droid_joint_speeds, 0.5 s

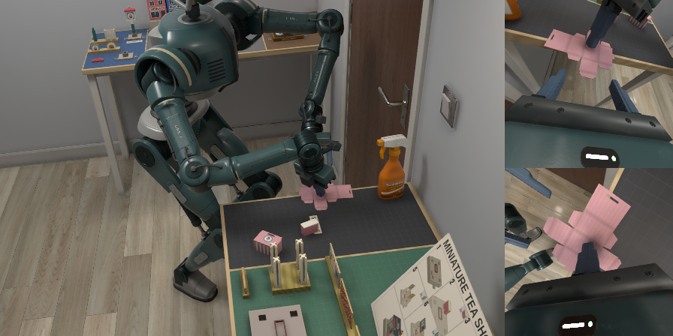R joints 49 35 -48 89 -113 89 -34, 515 -167 15, 8 28 -96, 96 -29 -1, 0. L joints 92 17 -133 103 -31 -24 -50, 459 -75 13, 41 -77 -49, -87 -49 6, 81. Torso joints 266. Base. Camera 1005 -1358 1060, -41 69 -59, 88 47 -6

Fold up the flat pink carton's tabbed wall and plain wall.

[0.00, 0.00, 0.00, 0.00, 0.00, 0.00, 0.00, 1.00, 0.03, -0.03, -0.03, 0.00, 0.03, -0.03, -0.04, 0.27, 0.000, 0.000, 0.000, 0.000]
